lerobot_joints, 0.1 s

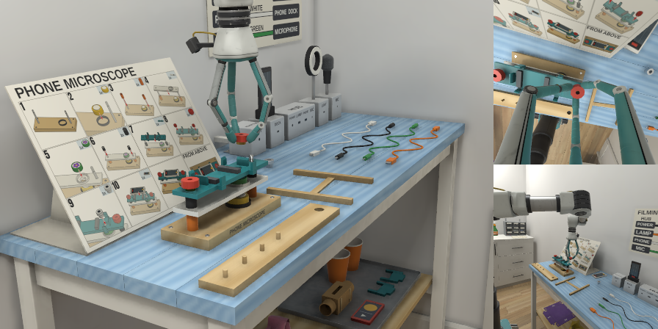R joints 103 34 -111 86 -81 76 -25, 569 -115 138, 0 -1 -100, -28 -96 1, 23, tips 0 -14 198, 16 9 200, -18 10 200. Torso joints 340. Base. Camera -41 847 412, 50 -82 -28, -85 -52 -3
{"j1.pos": 102.8, "j2.pos": 33.9, "j3.pos": -111.3, "j4.pos": 86.0, "j5.pos": -80.8, "j6.pos": 76.0, "j7.pos": -24.5, "grip.pos": 13, "thumb_x.pos": 0.0, "thumb_y.pos": -13.6, "thumb_z.pos": 198.5, "index_x.pos": 16.3, "index_y.pos": 9.4, "index_z.pos": 199.5, "middle_x.pos": -18.3, "middle_y.pos": 10.5, "middle_z.pos": 199.5, "t1.pos": 340.1, "forward.pos": 0.0, "left.pos": 0.0, "turn_left.pos": 0.0}

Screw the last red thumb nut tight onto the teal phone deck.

{"j1.pos": 102.5, "j2.pos": 35.2, "j3.pos": -110.0, "j4.pos": 89.1, "j5.pos": -82.0, "j6.pos": 77.0, "j7.pos": -45.5, "grip.pos": 5, "thumb_x.pos": 0.0, "thumb_y.pos": -4.3, "thumb_z.pos": 195.7, "index_x.pos": -4.0, "index_y.pos": 1.7, "index_z.pos": 192.5, "middle_x.pos": 2.6, "middle_y.pos": 2.3, "middle_z.pos": 192.5, "t1.pos": 340.1, "forward.pos": 0.0, "left.pos": 0.0, "turn_left.pos": 0.0}
